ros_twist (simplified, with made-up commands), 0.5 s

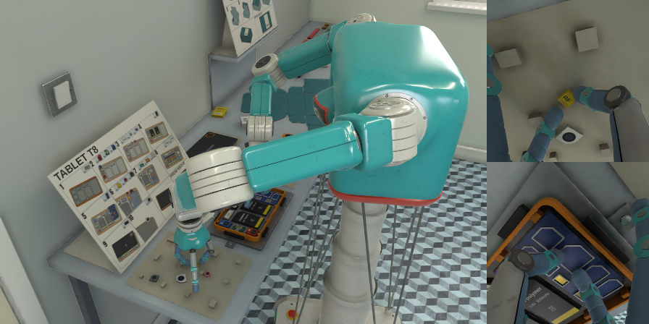R 310 -49 28, 1 3 -100, -96 29 0, 16, tips 0 -14 123, 76 0 122, 0 15 123, -80 0 120. L 435 245 19, -1 -1 -100, -96 -27 1, 18, tips 0 16 123, 90 0 114, 0 -16 123, -96 0 109. Base. Camera 195 958 837, 13 -81 -57, -99 -15 -1

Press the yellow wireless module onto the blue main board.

right_twist: {linear: {x: -0.001, y: -0.001, z: -0.031}, angular: {x: 0.00, y: 0.00, z: 0.00}}
right_gripper: {position: 0.001}
right_thumb: {thumb_x: 0.000, thumb_y: 0.000, thumb_z: 0.000}
right_index: {index_x: 0.000, index_y: 0.000, index_z: 0.000}
right_middle: {middle_x: 0.000, middle_y: 0.000, middle_z: 0.000}
right_ring: {ring_x: 0.000, ring_y: 0.000, ring_z: 0.000}
left_twist: {linear: {x: -0.001, y: 0.000, z: -0.006}, angular: {x: 0.00, y: 0.00, z: 0.00}}
left_gripper: {position: 0.018}
left_thumb: {thumb_x: 0.000, thumb_y: 0.000, thumb_z: 0.000}
left_index: {index_x: 0.000, index_y: 0.000, index_z: 0.000}
left_middle: {middle_x: 0.000, middle_y: 0.000, middle_z: 0.000}
left_ring: {ring_x: 0.000, ring_y: 0.000, ring_z: 0.000}
cmd_vel: {linear: {x: 0.000, y: 0.000}, angular: {z: 0.000}}
